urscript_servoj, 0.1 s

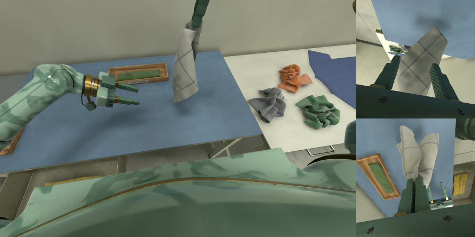R joints 110 32 -79 89 151 -120 12, 474 -115 1271, 1 24 -97, -100 0 -1, 2. L joints 48 53 -51 114 119 -65 -27, 420 107 1067, 6 -82 -57, 100 8 0, 52. Torso joints 407. Base. Camera 107 -10 1426, 47 -7 -88, -15 -99 0
servoj([1.9231, 0.5620, -1.3795, 1.5454, 2.6342, -2.0929, 0.2179]) # right
rq_move(250) # right
servoj([0.8298, 0.9256, -0.8886, 1.9877, 2.0817, -1.1413, -0.4693]) # left
rq_move(134) # left
set_torso([0.407])
set_base([0.000, 0.000, 0.0000])

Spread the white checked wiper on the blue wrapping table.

servoj([1.9272, 0.5557, -1.4101, 1.5221, 2.6342, -2.0706, 0.1831]) # right
rq_move(251) # right
servoj([0.8157, 0.9120, -0.8804, 1.9677, 2.0861, -1.1576, -0.4717]) # left
set_torso([0.432])
